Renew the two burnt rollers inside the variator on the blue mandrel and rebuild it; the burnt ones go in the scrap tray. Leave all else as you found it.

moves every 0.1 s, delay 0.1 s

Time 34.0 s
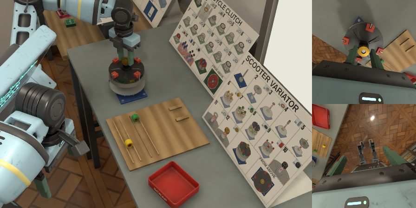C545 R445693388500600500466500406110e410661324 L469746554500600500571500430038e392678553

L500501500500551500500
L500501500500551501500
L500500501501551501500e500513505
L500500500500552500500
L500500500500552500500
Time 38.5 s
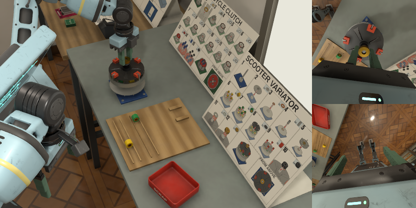C545 R445693388500600500466500406110e410661324 L468746555499600500552501586031e396665545

L502498499500471499500
L502498499500484499500
hold
hold
L502498499501511499510
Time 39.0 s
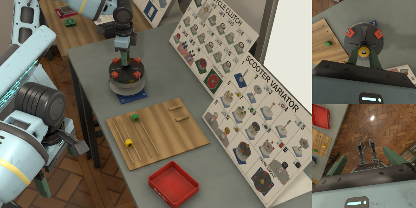C545 R445693389500600500466500406110e410661324 L468746555499600500517501599031e398660542

L502498499500524499507
L500499499500537500500
L499501501500547500500
L499501501500551500500
L500501500500551500500
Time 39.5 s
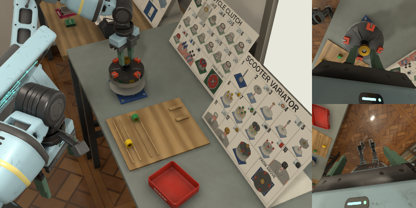C545 R445693388500600500466500406110e410661324 L469746554500600500571500570038e396665545

L500500500501551501500
L499500500501552501500
L499500500500551500500
L500501500500551500500
L500501501500552500500
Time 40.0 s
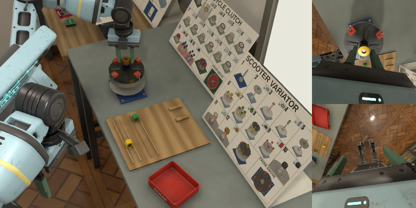C545 R445693388500600500466500406110e410661324 L469745554500600500598500482038e392674551

L500500500500552501500
L500500500501552501500
L500500500500551500500
L500500500500551500500
L500500500500551500500
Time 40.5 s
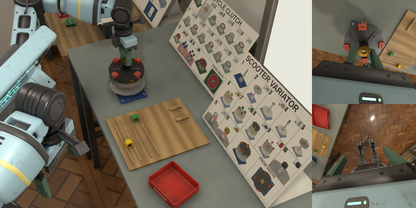C545 R445693388500600500466500406110e410661324 L469746554500600500540500409038e391681554

L500501500500552501500e500513505
L500500500500552500500
L500500500501552500500
L499500500501551500500
L500500500500551500500
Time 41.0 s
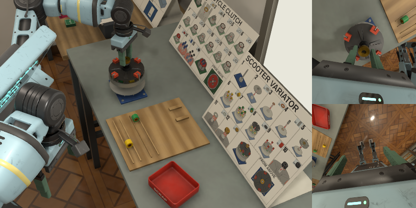C545 R445693388500600500466500406110e410661324 L469746554500600500447500415038e391687556

L500500500500551500500
L500501500500552500500e501511503
L500500500500552500500
L500500500501551500500
L500500500501552500500
